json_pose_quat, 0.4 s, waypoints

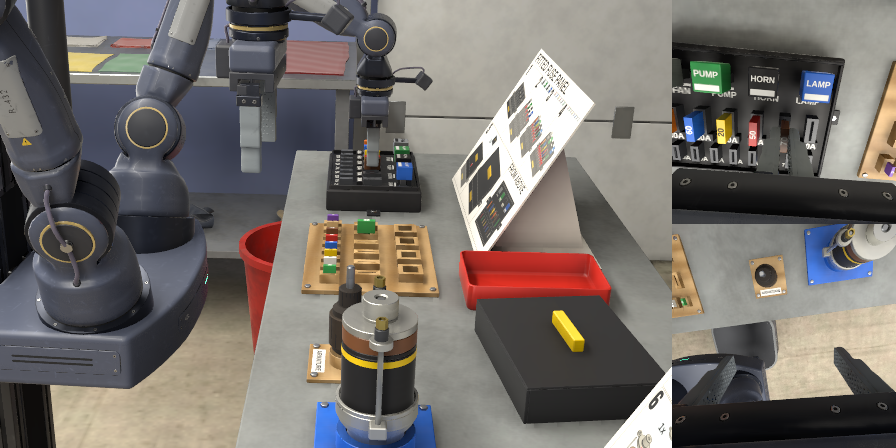R 325 -329 292, 0 0 -100, 0 -100 0, 110. L 435 324 81, 0 0 -100, 5 -100 0, 8. Base. Camera 477 -1353 596, -6 93 -36, 100 7 2
{"right": {"position": [0.325, -0.329, 0.292], "rotation": [0.000, 1.000, 0.000, -0.001], "gripper": 0.110}, "left": {"position": [0.435, 0.324, 0.081], "rotation": [0.002, -1.000, -0.026, 0.001], "gripper": 0.008}, "base": [0.000, 0.000, 0.000]}

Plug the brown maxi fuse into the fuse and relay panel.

{"right": {"position": [0.326, -0.329, 0.291]}, "left": {"position": [0.434, 0.323, 0.068], "rotation": [-0.001, -1.000, -0.023, 0.000], "gripper": 0.000}}
